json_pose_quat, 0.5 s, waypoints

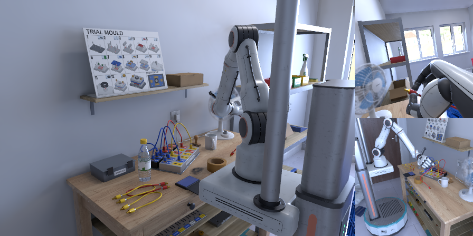R 481 -546 284, 52 -66 -55, -52 -75 41, 0, tips 25 52 154, 26 80 156, 9 64 89, -14 61 80, -32 59 72. Base. Camera -325 842 641, 66 -71 -25, -74 -68 0
{"arm": {"position": [0.481, -0.546, 0.284], "rotation": [0.309, 0.864, -0.171, 0.359], "gripper": 0.000, "thumb": [0.025, 0.052, 0.154], "index": [0.026, 0.080, 0.156], "middle": [0.009, 0.064, 0.089], "ring": [-0.014, 0.061, 0.080], "little": [-0.032, 0.059, 0.072]}, "base": [0.000, 0.000, 0.000]}

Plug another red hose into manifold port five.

{"arm": {"position": [0.471, -0.525, 0.277], "rotation": [0.280, 0.883, -0.011, 0.377], "thumb": [0.031, 0.080, 0.138], "index": [0.032, 0.052, 0.136], "middle": [0.009, 0.064, 0.090], "little": [-0.031, 0.059, 0.072]}}
